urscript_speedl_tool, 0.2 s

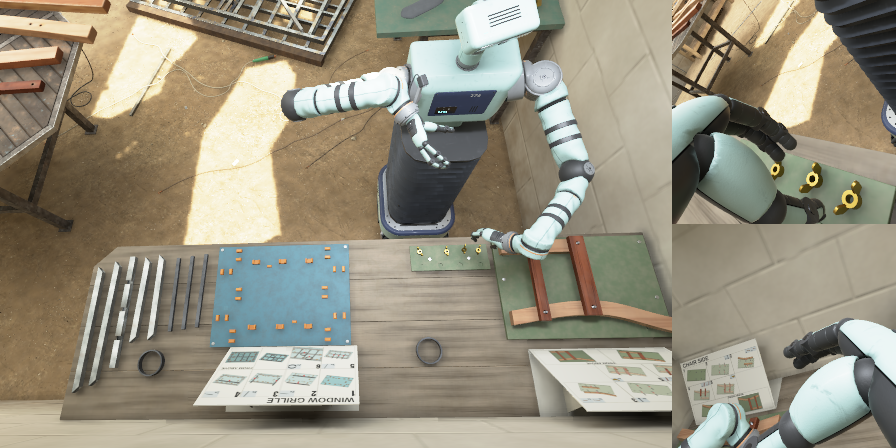R 237 800 505, 91 34 -22, -24 1 -97, 81, tips 13 -10 103, 18 89 104, 3 90 105. L 431 1188 380, 0 100 0, 84 0 -55, 43, tips 13 -11 104, 20 -67 105, 5 -67 105. Base. Camera 2136, -5 93 36, 100 5 0

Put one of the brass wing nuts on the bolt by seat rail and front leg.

speedl(in_tool([0.002, -0.004, 0.002, 0.00, 0.00, 0.00]), a=5) # right
rq_move(0) # right
set_thumb([0.000, 0.000, 0.000]) # right
set_index([0.000, 0.000, 0.000]) # right
set_middle([0.000, 0.000, 0.000]) # right
speedl(in_tool([-0.002, 0.000, 0.135, 0.00, 0.02, -0.20]), a=5) # left
rq_move(150) # left
set_thumb([0.000, -0.008, 0.000]) # left
set_index([0.000, 0.007, 0.000]) # left
set_middle([0.000, 0.010, 0.000]) # left
set_base([0.000, 0.000, 0.00])
